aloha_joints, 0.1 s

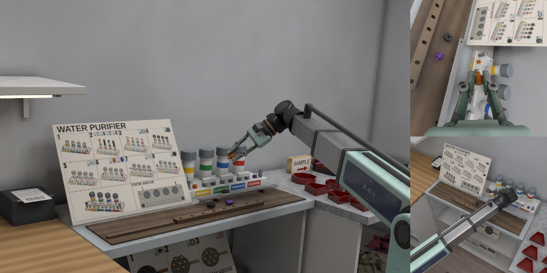R joints 24 101 138 138 47 -86 42, 819 -153 163, 46 60 -66, 70 22 69, 17. Torso joints 546. Base. Camera -327 943 495, 75 -64 -17, -64 -77 6
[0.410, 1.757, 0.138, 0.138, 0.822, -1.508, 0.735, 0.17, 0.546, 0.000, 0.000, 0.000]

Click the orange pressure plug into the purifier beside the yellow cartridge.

[0.360, 1.770, 0.150, 0.150, 0.737, -1.522, 0.252, 0.00, 0.546, 0.000, 0.000, 0.000]
